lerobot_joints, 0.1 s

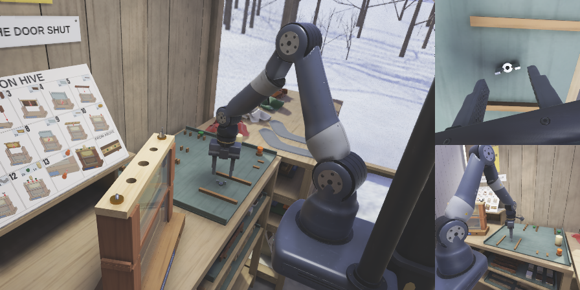R joints 17 37 100 0 42 54, 444 -116 68, 0 0 -100, -94 -33 0, 52. Torso joints 556. Base. Camera 80 783 639, 36 -83 -43, -89 -44 9
{"j1.pos": 16.8, "j2.pos": 37.1, "j3.pos": 100.4, "j4.pos": -0.2, "j5.pos": 42.3, "j6.pos": 53.9, "grip.pos": 48, "t1.pos": 556.1, "forward.pos": 0.0, "left.pos": 0.0, "turn_left.pos": 0.0}

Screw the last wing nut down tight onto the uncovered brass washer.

{"j1.pos": 16.9, "j2.pos": 40.3, "j3.pos": 100.7, "j4.pos": 0.0, "j5.pos": 38.8, "j6.pos": 55.0, "grip.pos": 48, "t1.pos": 556.0, "forward.pos": 0.0, "left.pos": 0.0, "turn_left.pos": 0.0}
